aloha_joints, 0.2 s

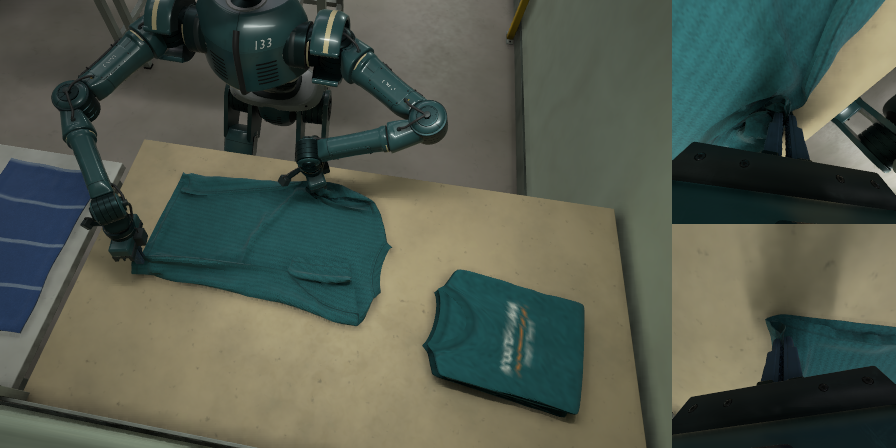R joints 84 29 -95 68 -96 75 116, 598 -183 853, 13 2 -99, -96 -26 -13, 3. L joints 88 59 -113 134 -95 77 14, 254 210 828, -23 1 -97, -85 -49 20, 6. Torso joints 363. Base. Camera 964 414 1934, -47 -9 -88, -21 98 1
[1.530, 1.025, -1.972, 2.338, -1.663, 1.339, 0.251, 0.06, 1.467, 0.502, -1.653, 1.190, -1.683, 1.301, 2.018, 0.02, 0.363, 0.000, 0.000, 0.000]

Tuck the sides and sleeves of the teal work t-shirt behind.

[1.531, 1.026, -1.971, 2.346, -1.665, 1.341, 0.258, 0.32, 1.467, 0.502, -1.653, 1.190, -1.683, 1.301, 2.018, 0.05, 0.363, 0.000, 0.000, 0.000]
